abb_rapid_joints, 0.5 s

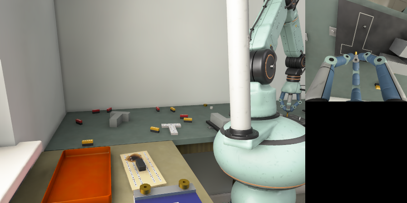R joints 92 40 105 13 35 -144, -40 -497 55, 0 0 -100, 75 66 0, 12, tips 0 -14 146, 12 7 145, -12 7 145. Torso joints 280. Base. Camera -327 775 381, 70 -67 -25, -70 -72 0
MoveAbsJ [91.8,40.1,105.4,13.1,35.3,-144.2], vmax, fine, tool0;
g_MoveTo 12.0;
Set_thumb [0.0,-14.1,145.6];
Set_index [12.0,6.8,145.5];
Set_middle [-12.4,6.6,145.3];
Set_torso [280.0];
Set_base [0.0,0.0,0.0];

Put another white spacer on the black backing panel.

MoveAbsJ [91.4,43.2,105.4,14.2,32.3,-145.0], vmax, fine, tool0;
g_MoveTo 0.0;
Set_thumb [0.0,-6.1,141.8];
Set_index [1.9,0.8,140.2];
Set_middle [-1.3,-0.9,138.5];
Set_base [-0.1,0.0,0.0];
